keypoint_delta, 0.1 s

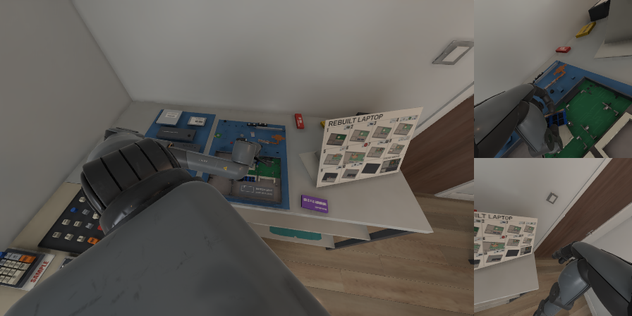R 555 229 109, 0 100 0, 74 0 68, 96, tips 17 -13 122, 29 106 123, 6 107 125, -18 107 121. L 78 605 416, 4 100 2, -31 3 -95, 12, tips 17 -26 108, 26 -64 110, 6 -44 69, -13 -41 62. Base. Head 48 55. Camera 658, 0 82 58, 100 0 0

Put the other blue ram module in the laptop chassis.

R500500500 L521501450505500503492500497t500498499i499504498m500500501r500500500 B500500500 E500500
